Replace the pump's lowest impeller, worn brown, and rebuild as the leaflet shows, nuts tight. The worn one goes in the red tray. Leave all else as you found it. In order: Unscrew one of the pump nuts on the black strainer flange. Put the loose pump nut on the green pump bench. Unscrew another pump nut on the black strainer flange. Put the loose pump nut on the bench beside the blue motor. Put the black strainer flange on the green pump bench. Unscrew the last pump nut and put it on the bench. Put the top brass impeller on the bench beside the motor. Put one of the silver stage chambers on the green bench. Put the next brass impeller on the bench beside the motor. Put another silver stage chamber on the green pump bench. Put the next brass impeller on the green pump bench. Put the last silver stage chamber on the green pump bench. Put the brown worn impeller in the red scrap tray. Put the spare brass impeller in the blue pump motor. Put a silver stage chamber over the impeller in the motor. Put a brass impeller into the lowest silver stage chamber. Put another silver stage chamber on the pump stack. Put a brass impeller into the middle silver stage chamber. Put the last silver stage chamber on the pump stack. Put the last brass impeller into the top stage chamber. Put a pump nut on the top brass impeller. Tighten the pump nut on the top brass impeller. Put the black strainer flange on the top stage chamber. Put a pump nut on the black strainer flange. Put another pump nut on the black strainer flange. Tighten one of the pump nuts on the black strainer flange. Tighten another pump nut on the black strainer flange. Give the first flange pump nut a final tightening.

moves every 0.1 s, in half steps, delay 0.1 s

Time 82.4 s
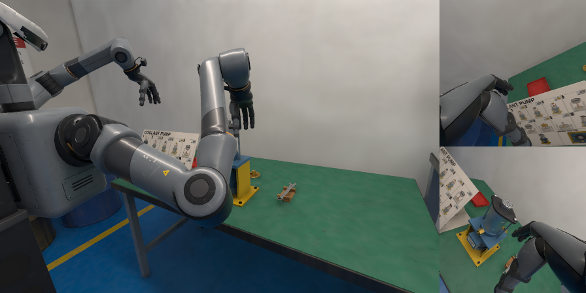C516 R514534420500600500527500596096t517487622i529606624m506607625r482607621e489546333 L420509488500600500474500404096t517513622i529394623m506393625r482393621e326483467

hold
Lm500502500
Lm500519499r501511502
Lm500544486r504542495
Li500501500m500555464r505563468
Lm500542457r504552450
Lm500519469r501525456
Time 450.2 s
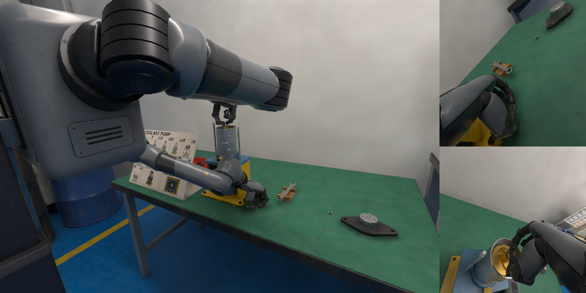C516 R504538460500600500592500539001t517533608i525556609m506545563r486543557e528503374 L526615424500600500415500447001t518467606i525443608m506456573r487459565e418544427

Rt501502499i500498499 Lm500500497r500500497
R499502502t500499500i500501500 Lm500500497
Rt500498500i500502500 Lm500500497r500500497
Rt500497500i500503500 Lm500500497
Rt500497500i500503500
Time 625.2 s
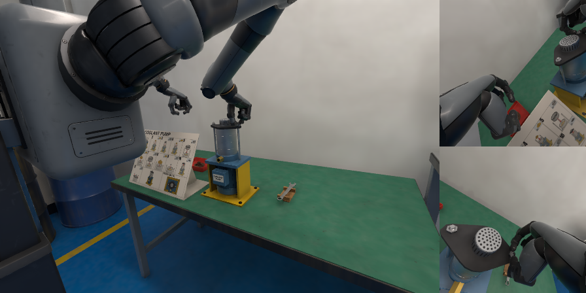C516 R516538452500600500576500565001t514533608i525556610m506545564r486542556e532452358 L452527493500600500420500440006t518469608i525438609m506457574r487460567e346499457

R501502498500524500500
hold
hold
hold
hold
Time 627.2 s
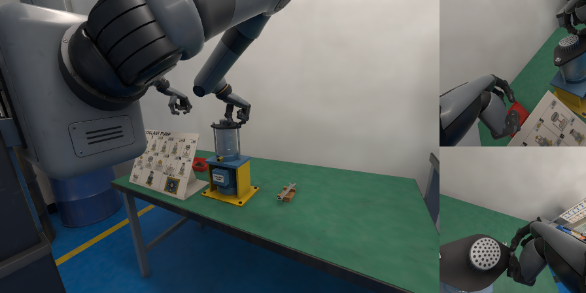C516 R515538451500600500593501536001t515533608i525556610m506545564r486542556e528453366 L452527493500600500420500440006t518469608i525438609m506457574r487460567e346499457

Rt506512495i499489493
Rt501502499i500498499
Rt500499500i500501500
Rt500498500i500502500
Rt500497500i500503500
Rt500497500i500503500
Rt501495500i501506500m500499503r500499503
Rt501497500m500499507r500498506
Rt501499500i500503500m500498507r500498508
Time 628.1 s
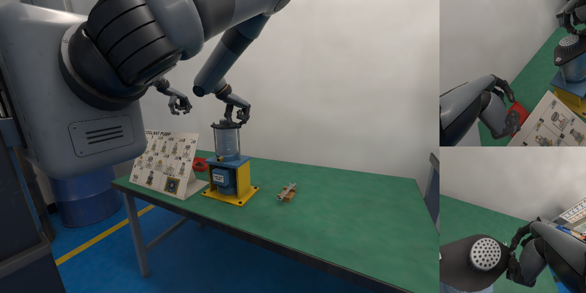C516 R515538452500600500593500536007t515529608i525560610m506545564r487542557e528453367 L452527493500600500420500440006t518469608i525438609m506457574r487460567e346499457

Rt501502500m500500506
Rt501502500i500500499m500500505r500500504
hold
Rr500500502
hold
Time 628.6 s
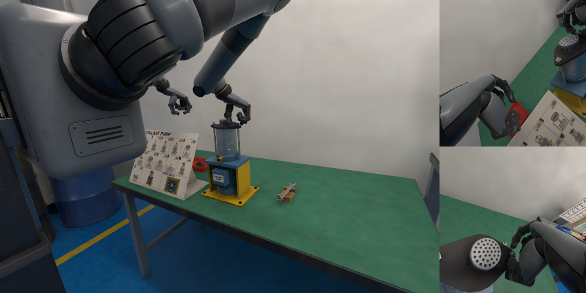C516 R515538452500600500593500536008t517529608i525563609m506543574r487540566e528453367 L452527493500600500420500440006t518469608i525438609m506457574r487460567e346499457

R500492500
R500478500
R498464499t500494500i500505500
R498460499500498500500t500490500i501511500
R507462493500492500500t500484503i501515502 L507500493500494500500t500502500i500499501
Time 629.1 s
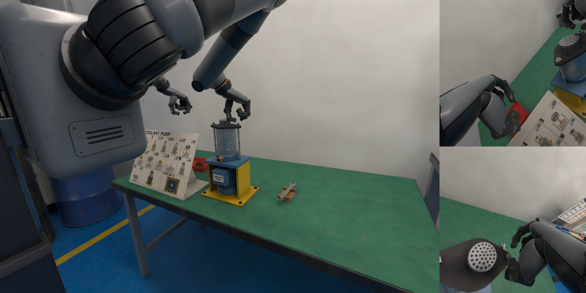C516 R515533452500600500593500536011t517527608i526566609m506543575r487540567e528451365 L452527493500600500420500440006t518469608i525438609m506457574r487460567e346499457

R525466475500478500500t501486507i501513507e517480445 L527502479500478500500
R541476457500466500500t500489506 L551502463500462500500i500499500
R558490439499462502500i500506505 L573500446500448500500
R569500430499462502500t499497502 L585500437500440500500
R572504429499462502500t500498501e527516380 L588500437500436500500
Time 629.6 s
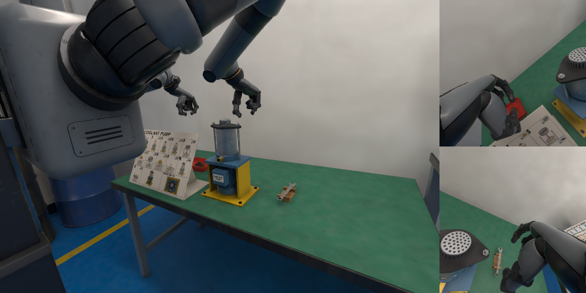C516 R525526441500600500581500559037t517509614i527583616m506543575r487540567e534448348 L464527484501600499443500418008t517471608i525437609m506457574r487460567e358504462

R569502430500460500500e515518380 L585502437502438501500e653512519
R566502430500460500500e506522384 L581502437502444501500e643480512
R565502432499460502500e496524392 L571506445500450500500e619458505
R563502435501462503500e489524407 L549512462500452500500e589452500
R555502445502468501500e487520426 L530514478500462500500e558450501
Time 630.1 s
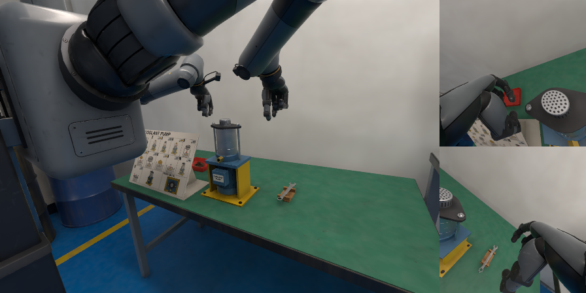C516 R544527423500600500554500584039t517508615i527584617m506543575r487540567e538454316 L486529468500600500493500400008t518471608i525437609m506457574r487460567e396504467

R539502459500476500500 L511508493500480500500e525468501
R522498476498484499500 Le506488501
R508498491 L496500502498500499500
hold
R500500500500500500500
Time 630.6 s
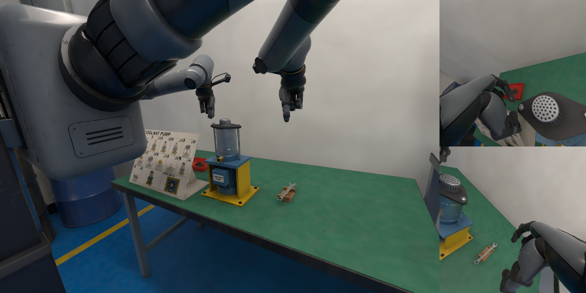C516 R552527415500600500540500592039t517508615i527584617m506543575r487540567e535457304 L488530467500600500507500400008t518471608i525437609m506457574r487460567e403497467

hold
hold
hold
hold
L500500500
hold
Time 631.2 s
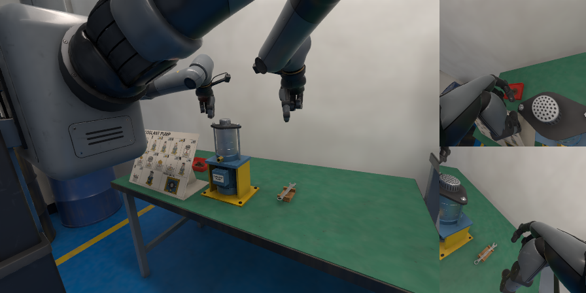C516 R552527415500600500539500592039t517508615i527584617m506543575r487540567e535457304 L488530467500600500507500400008t518471608i525437609m506457574r487460567e403497467

R501500498
hold
hold
hold
L502502501500488500500e509480501
L504504500500474500500e521454501
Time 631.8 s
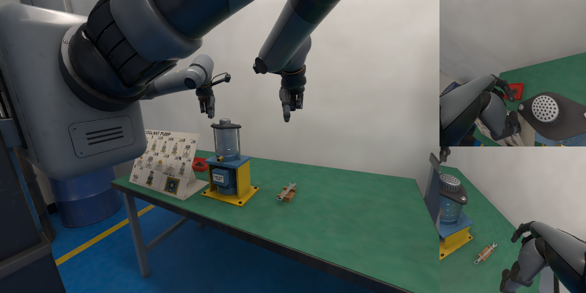C516 R552527415500600500539500592039t517508615i527584617m506543575r487540567e535457304 L488530467500600500508500400008t518471608i525437609m506457574r487460567e403497467

L504506500500466500500e524448499
L503506502500464500500e524452496
L503506502500464500500e529454494
Re500500500 L503504502500466500500e529462492
L503504502500470500500e521472492
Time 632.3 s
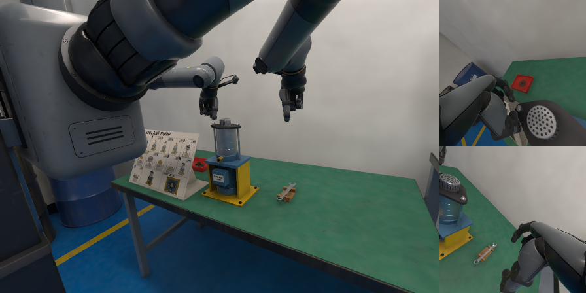C516 R552527414500600500540500592039t517508615i527584617m506543575r487540567e535457304 L489532467500600500539500408008t518471608i525437609m506457574r487460567e410485467

L502508501500476500500e519484493
L502508501500486500500e513484494
L502510501e504486498
L500512500e504490498
L500510500e504488498
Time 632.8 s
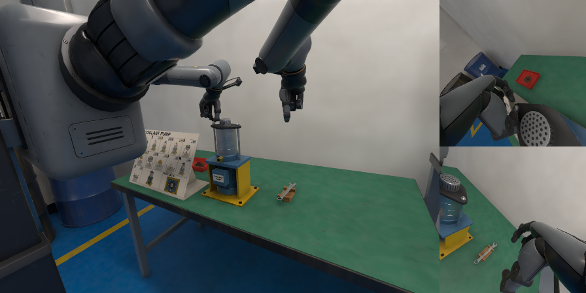C516 R552527414500600500540500592039t517508615i527584617m506543575r487540567e535457304 L490535468500600500552500415008t518471608i525437609m506457574r487460567e414479465

L500510500e504488498
L500508500e501486498
L500508500e501488498
L501506498e501488498
L501508498t500500499e501490498
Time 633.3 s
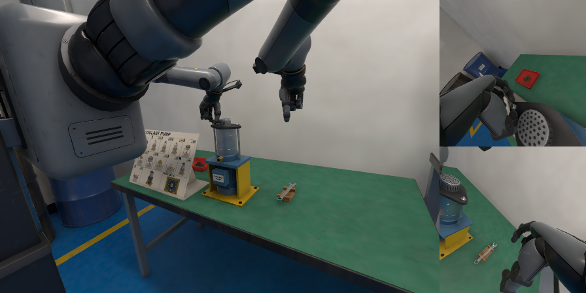C516 R552527414500600500539500592039t517508615i527584617m506543575r487540567e535457304 L490537468500600500552500414008t517471608i525437609m506457574r487460567e415476464

L501506498e501490498
L500506500e502486497
L502506501e505486496
L500500500e500500500
Lt501501501i500499501
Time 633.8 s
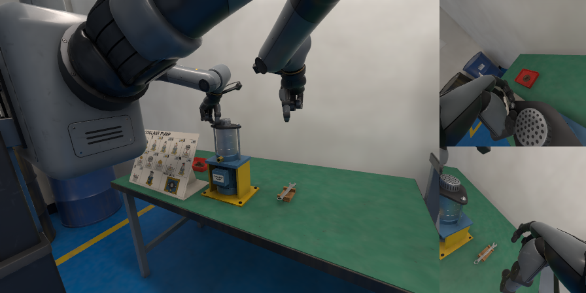C516 R552527414500600500539500592039t517508615i527584617m506543575r487540567e535457304 L490538468500600500552500414007t517471607i525437608m506457574r487460567e415472464

hold
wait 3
L502500501i500501500
L501498503500498500500t501498500i500502499
L501494503t501493498i500506497m500500498r500500498e499484497
Lt501489496i499510495m500500497r500500497
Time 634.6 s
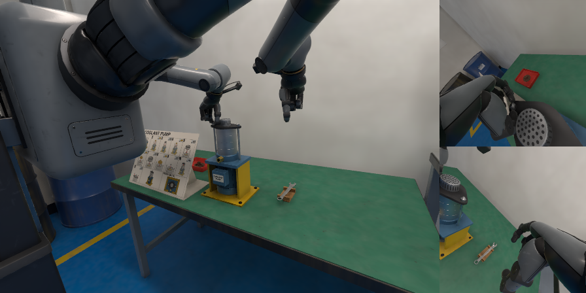C516 R552527414500600500539500592039t517508615i527584617m506543575r487540567e535457304 L490538468500600500552500415007t517470607i525438608m506457574r487460567e415473464

Lt501491496m500500497r500500497
Lt501489495i499510495m500500497r500500497
L501502498t501491496i499509496m500500497r500500497e502488497
Lt501494498i500507498m500500497r500500497e503482495
L500504500t501494497i499508497m500500497r500500497e503484495
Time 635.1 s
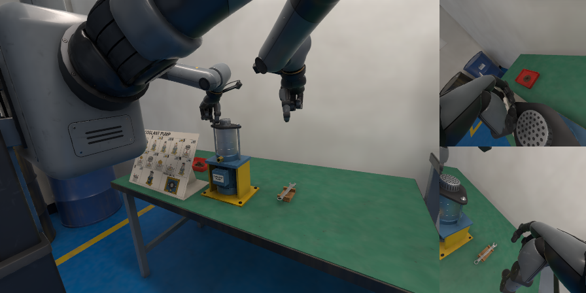C516 R552527415500600500540500592039t517508615i527584617m506543575r487540567e535457304 L490537468500600500552500415000t518465606i525441607m506456569r487460562e416470463

Lt501492496i499509495m500500497r500500497e503484495
Lt501490495i499511494m500500497
Lt502488494i499512493m500500497r500499498e503486495
Lt502486493i499514492m500499498
Li499514491m500499498r500499499
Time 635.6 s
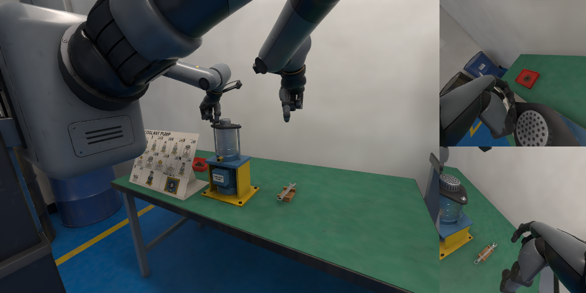C516 R552527414500600500540500592039t517508615i527584617m506543575r487540567e535457304 L490537468500600501552500415000t517465606i525441608m506456565r487459558e416466462

Lt503484492i499516491m500499499r500499499
Lr500499499
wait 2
L498506499499516502500e489492503
L500506500499532502500
L499506502500538500500
